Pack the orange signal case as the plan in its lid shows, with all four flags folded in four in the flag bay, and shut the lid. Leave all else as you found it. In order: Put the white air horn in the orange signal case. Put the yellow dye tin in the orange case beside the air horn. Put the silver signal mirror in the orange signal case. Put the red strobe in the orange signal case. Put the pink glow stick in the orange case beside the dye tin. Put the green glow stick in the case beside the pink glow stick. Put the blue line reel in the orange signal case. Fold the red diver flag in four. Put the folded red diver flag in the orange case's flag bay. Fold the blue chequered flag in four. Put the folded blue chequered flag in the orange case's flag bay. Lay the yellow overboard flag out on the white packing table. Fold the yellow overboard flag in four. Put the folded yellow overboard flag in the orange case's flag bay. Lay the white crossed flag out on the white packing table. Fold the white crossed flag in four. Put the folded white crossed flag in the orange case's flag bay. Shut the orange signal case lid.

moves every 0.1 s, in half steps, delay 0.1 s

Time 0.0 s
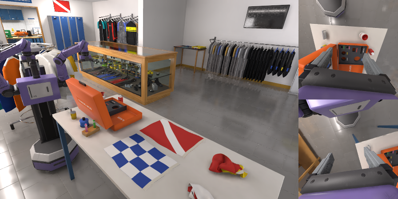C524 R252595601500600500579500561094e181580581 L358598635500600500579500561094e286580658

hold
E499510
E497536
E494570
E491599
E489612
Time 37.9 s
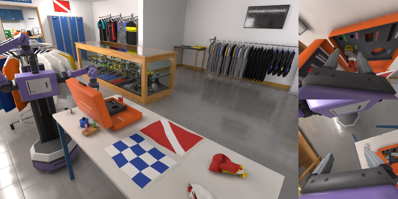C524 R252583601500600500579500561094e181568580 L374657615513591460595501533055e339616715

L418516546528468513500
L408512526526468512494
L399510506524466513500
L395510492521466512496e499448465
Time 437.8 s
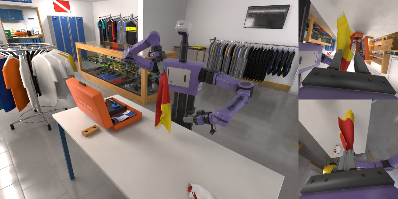C524 R524567509528591471571500570002e461556583 L559626470436541565429500430038e651587494

hold
hold
hold
hold
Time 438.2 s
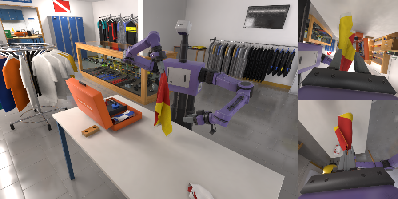C524 R524567509528591471571500570002e461556583 L559626470436541565429500430038e651587494

hold
R500498500
hold
hold
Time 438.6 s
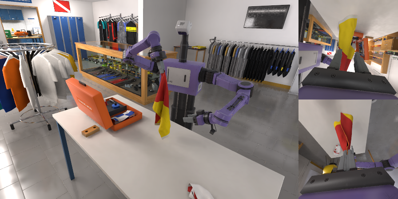C524 R524567509528591471571500570002e461556583 L559626470436541565429500430038e651587494

hold
hold
hold
hold
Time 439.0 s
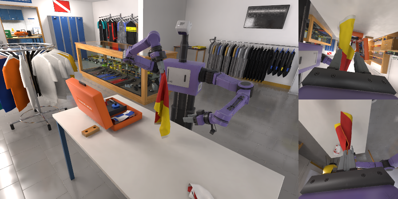C524 R524567509528591471571500570002e461556583 L559626470436541565429500430038e651587494

hold
hold
hold
hold
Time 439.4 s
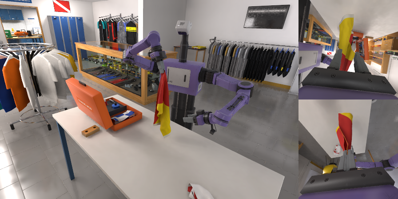C524 R524567509528591471571500570002e461556583 L559626470436541565429500430038e651587494

hold
hold
hold
hold
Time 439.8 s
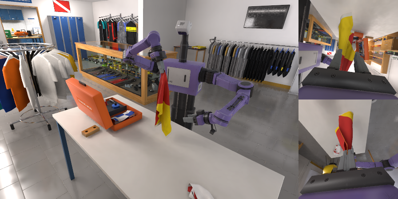C524 R524567509528591471571500570002e461556583 L559626470436541565429500430038e651587494

hold
hold
hold
hold
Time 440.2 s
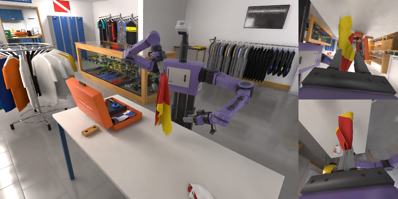C524 R524567509528591471571500570002e461556583 L559626470436541565429500430038e651587494

hold
hold
hold
hold
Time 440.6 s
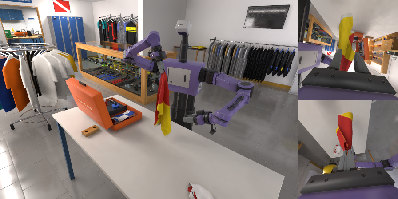C524 R524567509528591471571500570002e461556583 L559626470436541565429500430038e651587494

hold
hold
hold
hold
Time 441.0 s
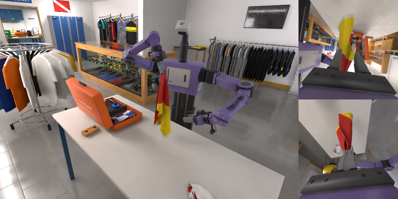C524 R524567509528591471571500570002e461556583 L559626470436541565429500430038e651587494

hold
hold
hold
hold
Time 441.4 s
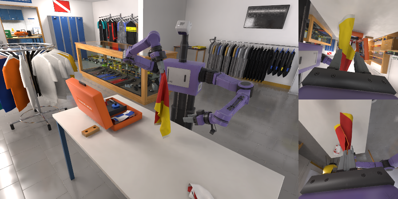C524 R524567509528591471571500570002e461556583 L559626470436541565429500430038e651587494

hold
hold
hold
hold
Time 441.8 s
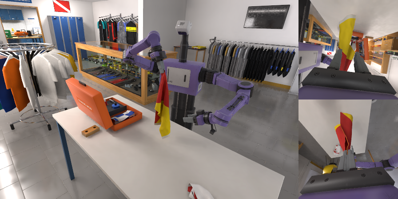C524 R524567509528591471571500570002e461556583 L559626470436541565429500430038e651587494

hold
hold
hold
hold
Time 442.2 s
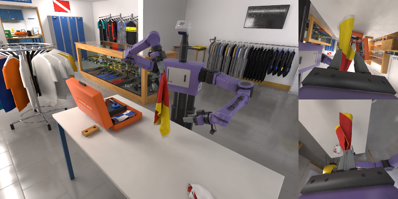C524 R524567509528591471571500570002e461556583 L559626470436541565429500430038e651587494

hold
hold
hold
hold
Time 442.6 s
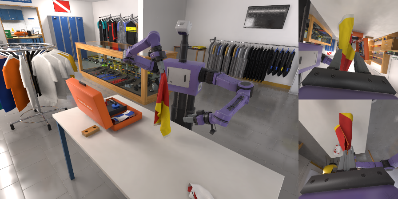C524 R524567509528591471571500570002e461556583 L559626470436541565429500430038e651587494

hold
hold
hold
hold
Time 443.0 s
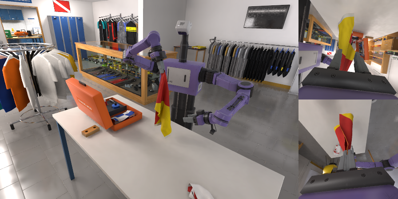C524 R524567509528591471571500570002e461556583 L559626470436541565429500430038e651587494

hold
hold
R498502501502500503500
R497504504504498507500
R496506505506498515500
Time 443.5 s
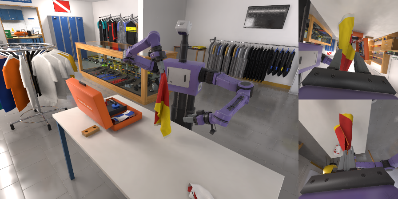C524 R524567509528592471571500570002e461556583 L559626470436541565429500430038e651587494

R492508507507498521500e518482492
R488510507509498529500
R487514510512498534500
R485514511514496538500
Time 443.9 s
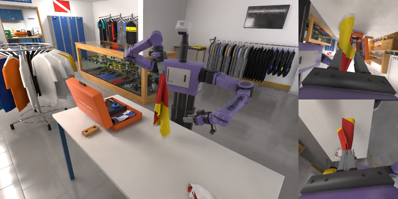C524 R522568510518595476570505571002e464553582 L559626470436541565429500430038e651587494

R485514511515496540500
R484512511515496540500
R484512511513496541500e543462490
R483512510513498541500e544464492
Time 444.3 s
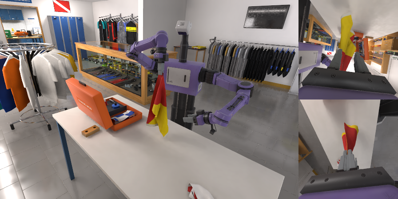C524 R520571511498599484567513573002e470547581 L559626470436541565429500430038e651587494

R484512511513498541500e545466491
R485512511516498541500e546466493
R485510511516496541500e547466494
R485508511515496540500e551466497
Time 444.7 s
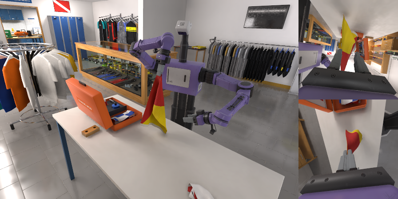C524 R518573513477597492562521576002e476541579 L559626470436541565429500430038e651587494

R484508509513496541500e554462502
R485508511513496541500e558458506
R484508509513496541500e563456511
R485508511513496536500e563460511
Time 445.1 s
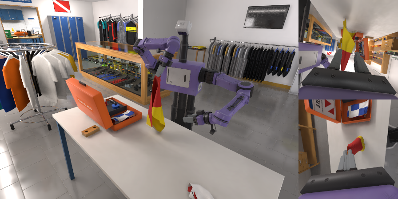C524 R515574514457590499555527579002e484536579 L559626470436541565429500430038e651587494

R487506510511498533500
R490504508509498525500
R493502504508498518500
L498500501
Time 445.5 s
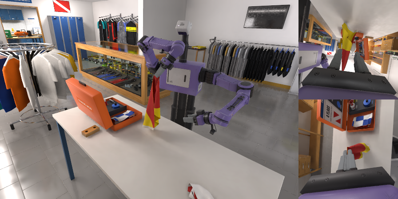C524 R514575516443582504549531582002e493530580 L559626470436541565429500430038e651587494

hold
R498500501499500503500
hold
hold
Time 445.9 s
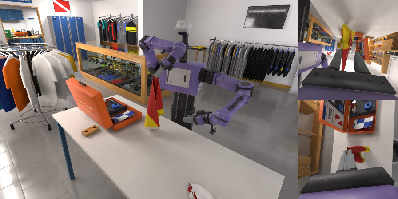C524 R513575516440580505548531582002e495530580 L559626470436541565429500430038e651587494

R500500500500500500500
hold
R500500500
hold
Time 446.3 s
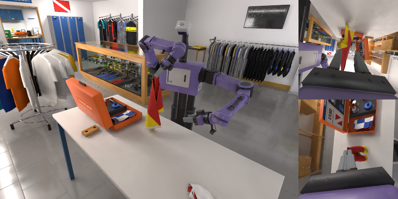C524 R513575516440580505548531582002e495530580 L559626470436541565429500430038e651587494

hold
hold
hold
hold
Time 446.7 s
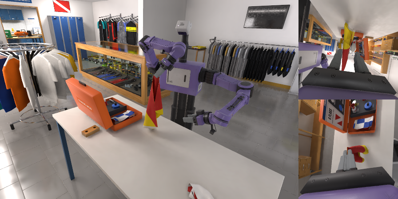C524 R513575516440580505548531582002e495530580 L559626470436541565429500430038e651587494

hold
hold
hold
hold
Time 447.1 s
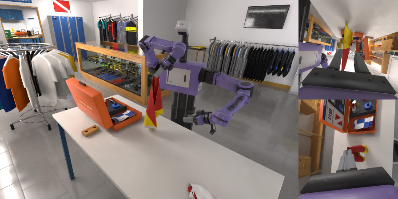C524 R513575516440580505548531582002e495530580 L559626470436541565429500430038e651587494

hold
hold
hold
hold
